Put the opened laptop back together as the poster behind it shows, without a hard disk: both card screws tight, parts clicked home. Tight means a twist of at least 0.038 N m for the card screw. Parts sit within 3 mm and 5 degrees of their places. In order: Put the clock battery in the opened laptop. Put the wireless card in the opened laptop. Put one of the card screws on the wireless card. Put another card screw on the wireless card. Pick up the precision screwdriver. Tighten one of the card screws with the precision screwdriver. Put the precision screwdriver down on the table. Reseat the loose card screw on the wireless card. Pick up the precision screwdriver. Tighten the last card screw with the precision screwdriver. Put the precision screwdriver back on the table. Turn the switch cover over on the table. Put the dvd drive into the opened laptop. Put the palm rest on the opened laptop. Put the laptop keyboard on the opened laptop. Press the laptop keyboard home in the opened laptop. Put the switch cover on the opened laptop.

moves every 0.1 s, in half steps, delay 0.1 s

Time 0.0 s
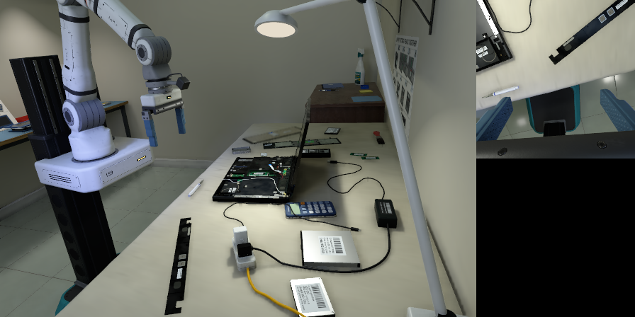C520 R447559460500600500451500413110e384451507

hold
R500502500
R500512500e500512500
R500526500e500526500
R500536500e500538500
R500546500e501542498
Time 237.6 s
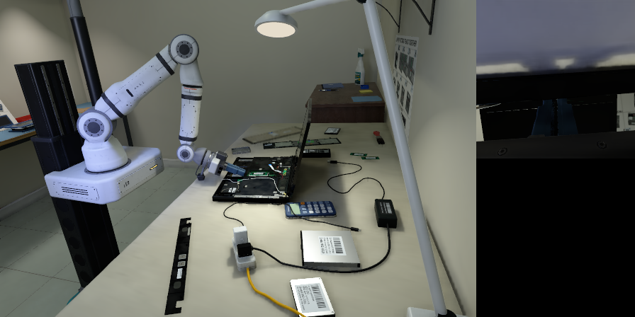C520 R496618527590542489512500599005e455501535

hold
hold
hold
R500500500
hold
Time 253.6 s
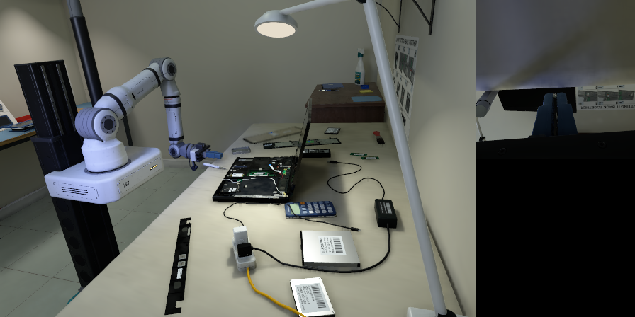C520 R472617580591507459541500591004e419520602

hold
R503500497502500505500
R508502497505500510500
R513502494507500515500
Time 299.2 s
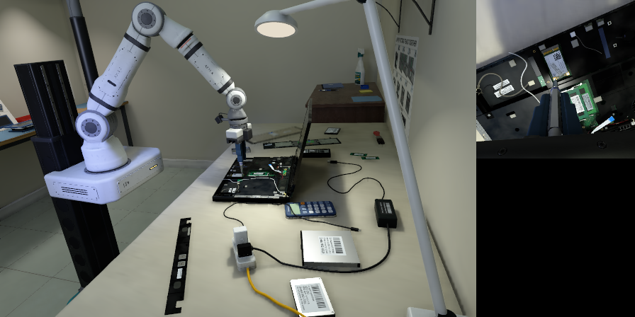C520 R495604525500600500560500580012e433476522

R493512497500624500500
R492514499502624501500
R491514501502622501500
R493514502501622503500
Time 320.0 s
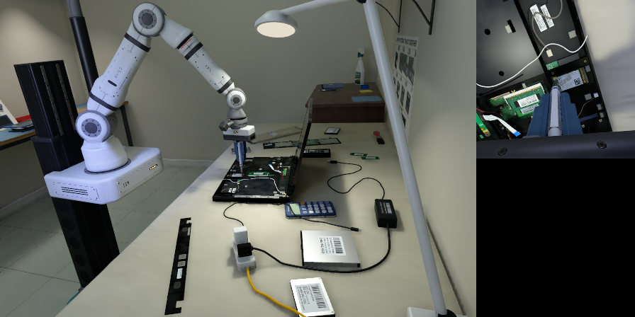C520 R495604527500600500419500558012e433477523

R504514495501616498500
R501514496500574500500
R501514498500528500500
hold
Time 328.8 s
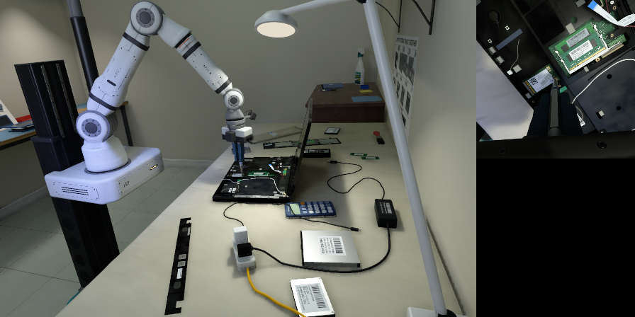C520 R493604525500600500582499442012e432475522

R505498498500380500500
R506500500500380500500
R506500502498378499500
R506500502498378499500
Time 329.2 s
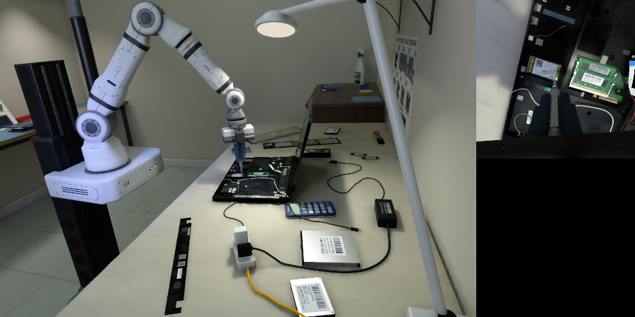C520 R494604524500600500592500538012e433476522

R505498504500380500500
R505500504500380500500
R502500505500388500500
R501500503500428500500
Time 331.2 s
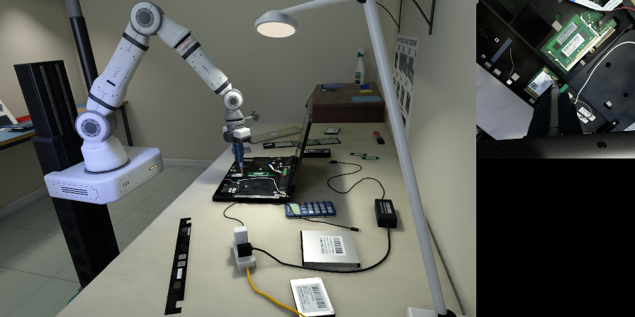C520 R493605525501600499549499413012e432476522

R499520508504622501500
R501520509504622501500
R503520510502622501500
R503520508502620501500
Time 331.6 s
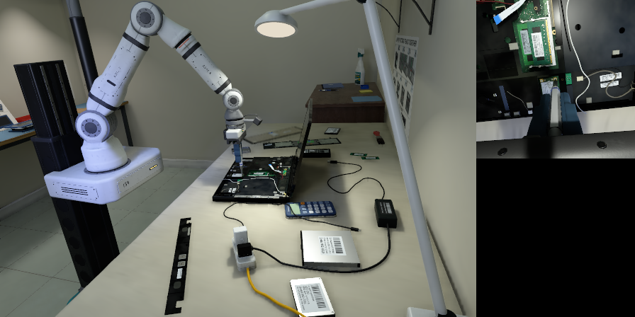C520 R492605526501600499464499407012e432476523

R504520506504620500500
R505520504504622500500
R507520505503622499500
R507520503503622499500
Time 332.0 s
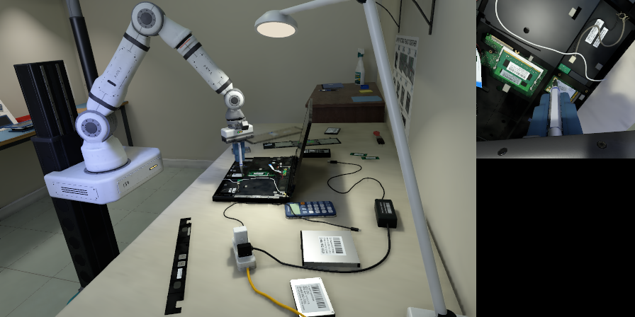C520 R494605527500600499402500479012e433476524

R506520500503622499500
R507520498503622499500
R505520498503620499500
R505520498503620499500
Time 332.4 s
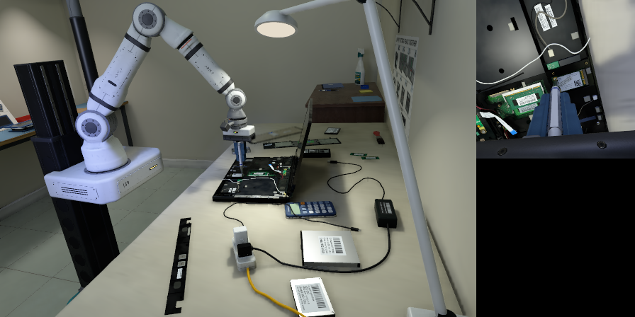C520 R495605527500600499416500554012e433477523

R503520497503614499500
R501520496500574500500
R501520498500532500500
hold
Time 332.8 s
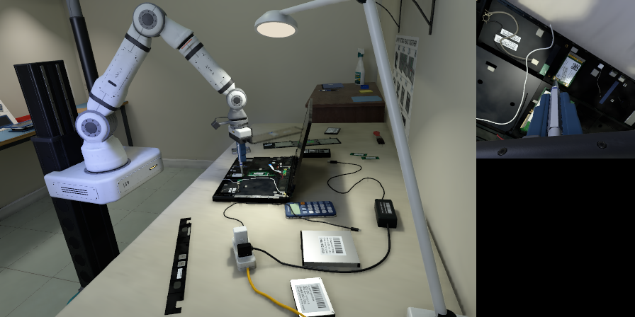C520 R495605526500600500464501593012e434477523

R498520499500504500500
R498520499500506500500
R498520499500508500500
R498520499500508500500
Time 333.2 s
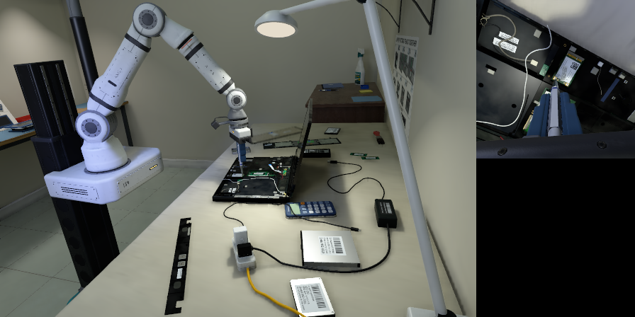C520 R495605526501600500469501595012e434477523

R498520499502508501500
hold
hold
hold
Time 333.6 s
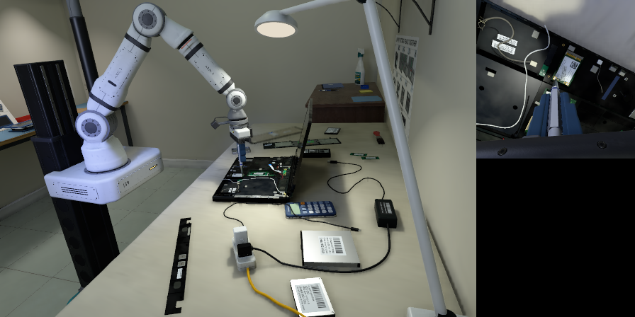C520 R495605526501600500471500596012e434477523

R498508499
R498498499500494500500
R497498503500452500500
R498498506498406499500
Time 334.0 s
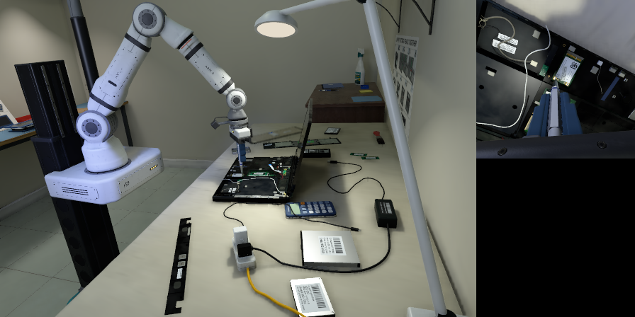C520 R495604526501600500458500591012e433476523

R498498506497384501500
R496498505499380502500
R495500502500380500500
R493500502500380500500
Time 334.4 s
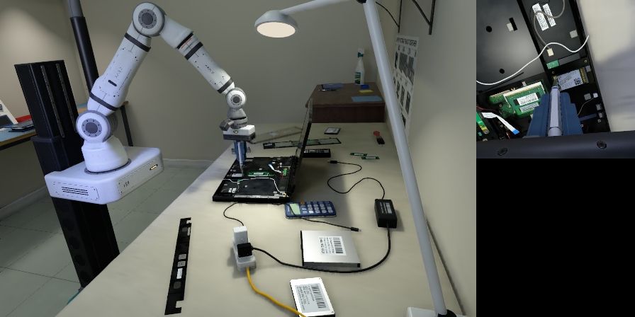C520 R495604527500600500407500537012e433476523

R493500502500380500500
R494500500500380500500
R494500498500380500500
R495500496500388500500
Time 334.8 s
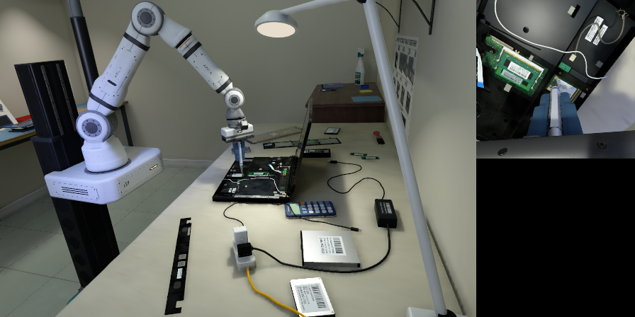C520 R493604527500600500419501441012e432476523

R497502497498428499500
R498504499
R500512500
R500518500499508502500
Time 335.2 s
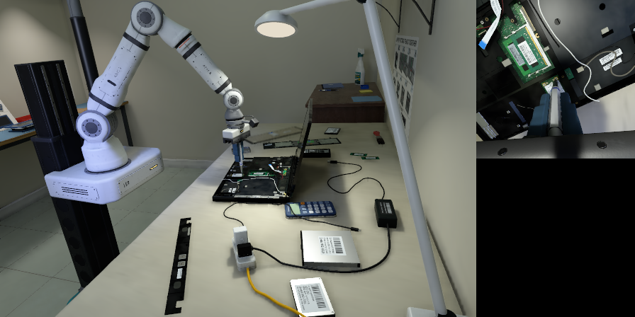C520 R493605527501600500441500419012e432476523

R502520501502548501500
R504520501502592501500
R504520501502614501500
R504520501499618502500
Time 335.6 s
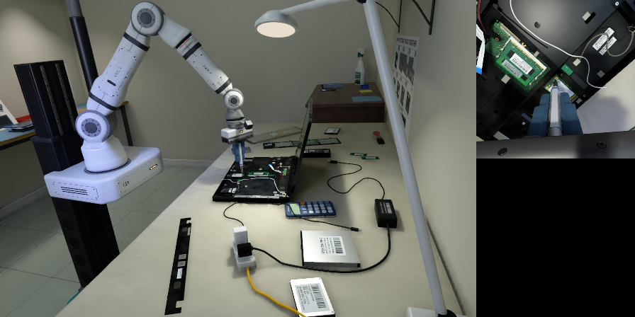C520 R494605527501600500408501461012e433476523

R504520500501620503500
R504520500502620501500
R503520497502620501500
R503520497502620501500
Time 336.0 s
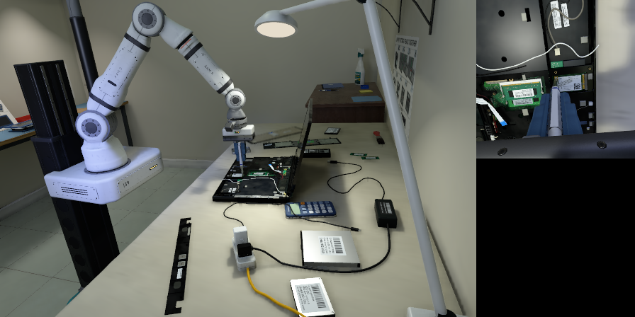C520 R495605527501600500406501535012e433477523

R501520496502620501500
R500520496501612503500
R500520496501572503500
R499520497499530502500
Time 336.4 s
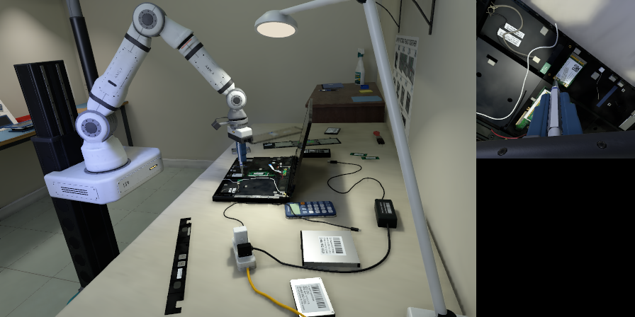C520 R496605526501600500463500593012e434477523

hold
R498520499500504500500
R498520499502506501500
R498520499502508501500
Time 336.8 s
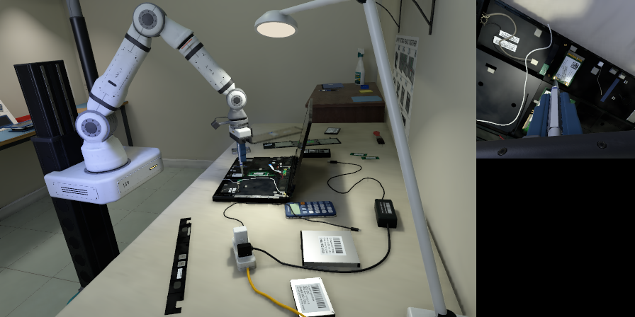C520 R496605526501600500467501594012e434477523

R498520499499508502500
R498520499499508502500
hold
hold
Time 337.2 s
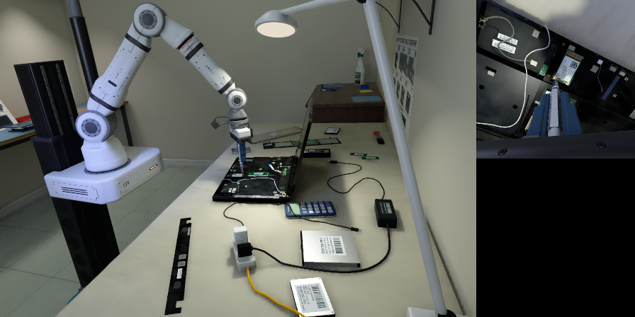C520 R496605526501600500471501596012e434477523

R496520499500510500500
R496520499500514500500
R498520499499512502500
R498520499501506503500
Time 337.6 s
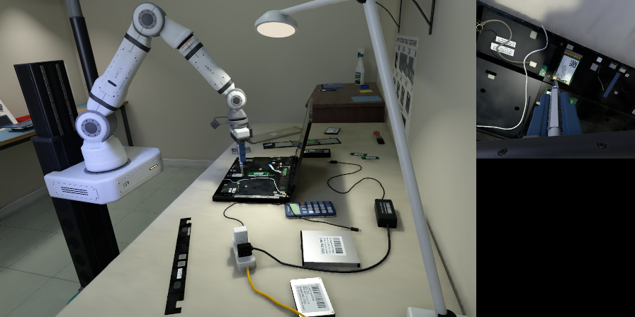C520 R496605526501600500477501597012e434477523

hold
hold
R498508499
R497496501499492502500
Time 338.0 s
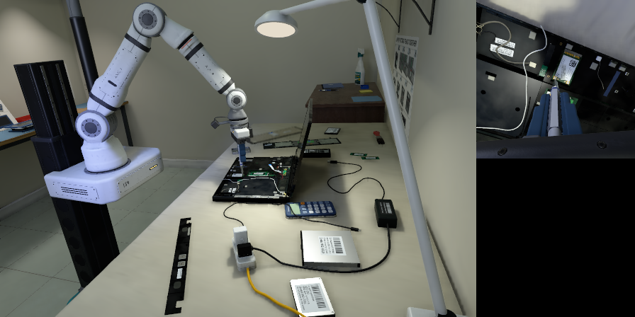C520 R496605526501600500478500598012e434477523

R497494503499452502500
R496492505500406500500
R498496506500384500500
R496500505500380500500
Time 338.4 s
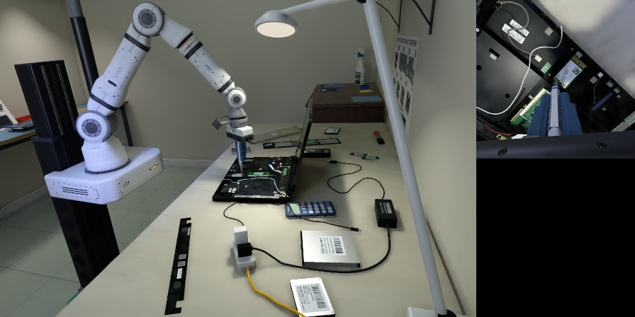C520 R495604527500600500428500570012e433476523

R495500502500380500500
R493500502500378500500
R493500502500378500500
R494500500500380500500
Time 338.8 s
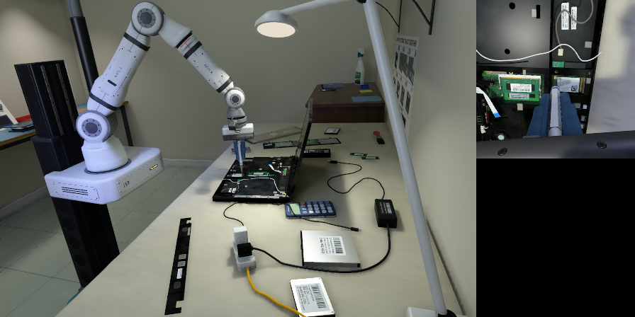C520 R494604527500600500400500499012e432476523

R494500498500380500500
R493500495500378500500
R495500496498378499500
R496500494498378499500
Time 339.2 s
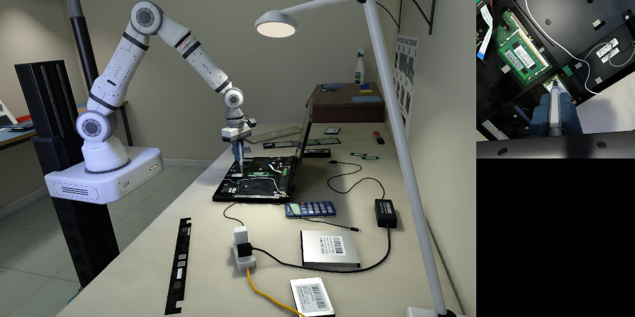C520 R493604527501600500448500415012e431475523

R498500495497378501500
R498500493499388502500
R500500496500430500500
R501500498500474500500
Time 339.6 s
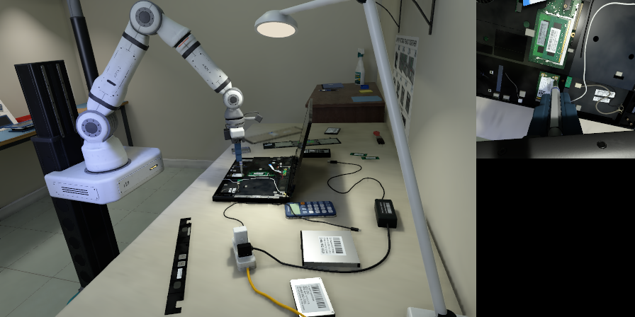C520 R492604526500600500517500401012e431475523

hold
hold
hold
R501502498
R501504498
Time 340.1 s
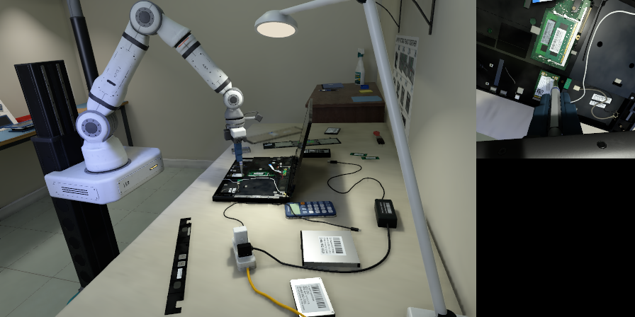C520 R492604525500600500521500402012e432475522

R500504500
R500506500
R500508500501498498500
R500512500
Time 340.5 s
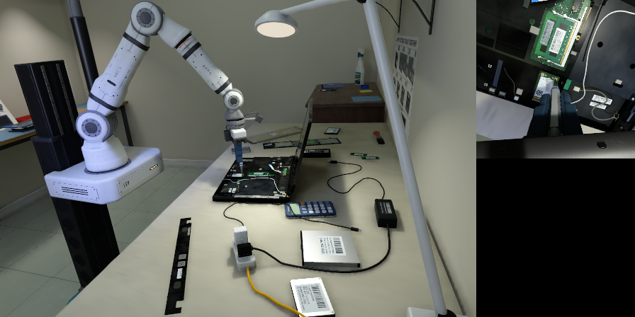C520 R492605525500600500522500402012e432476522

R500520500500506500500
R501520503500542500500
R500520504500578500500
R502520505500598500500
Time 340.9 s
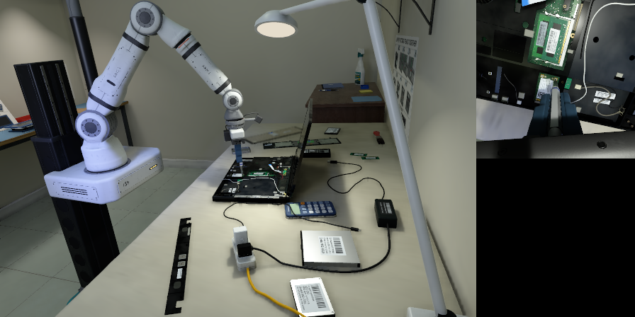C520 R492605526501600500502500400012e432476522

R502520505502602501500
R502520505502602501500
R502520505502600501500
R503520503501600503500
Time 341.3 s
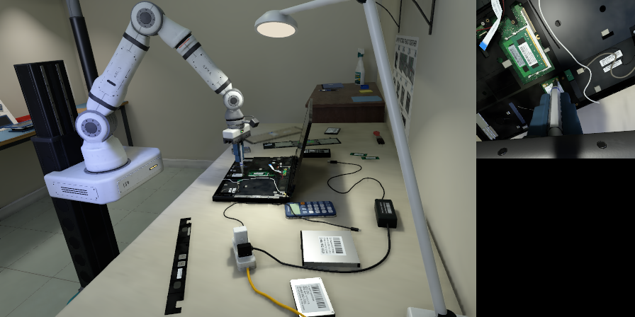C520 R493605527501600499435500424012e432476523

R503520503503602503500
R503520503502602501500
R502520501502596501500
R500516500502562501500
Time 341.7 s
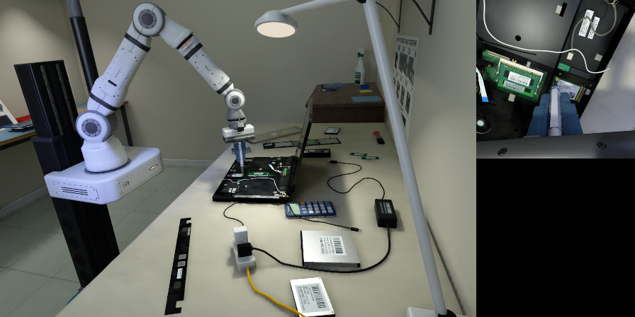C520 R494605527501600499400501496012e433477524

R500516500502528501500
R497516501501510503500
R497516501501508503500
R497516501502508501500
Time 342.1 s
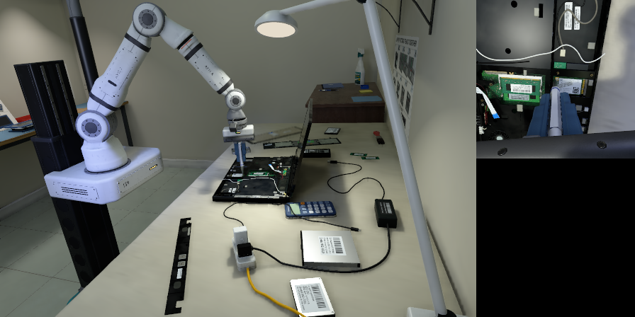C520 R495605527501600499400501509012e433477523

R497516501502508501500
hold
hold
R497506501
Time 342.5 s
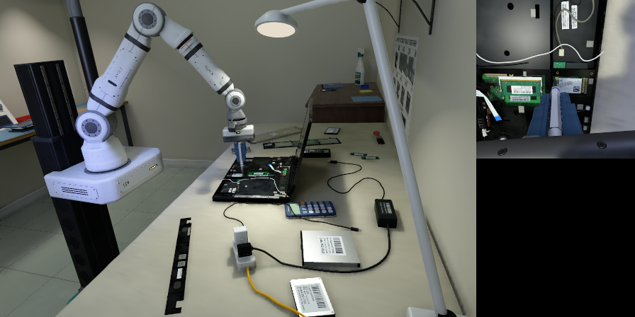C520 R495605527501600500401501513012e433477523

R497496501
R497490501
R497488501499494502500
R498492499499458502500
